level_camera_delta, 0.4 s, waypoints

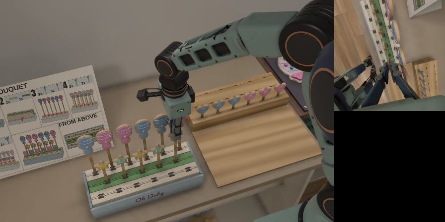R -6 868 660, 0 100 1, -31 -1 95, 8. Base. Camera 1095, -3 76 65, 100 3 0

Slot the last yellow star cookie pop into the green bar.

R500505500500500500499 B500500500
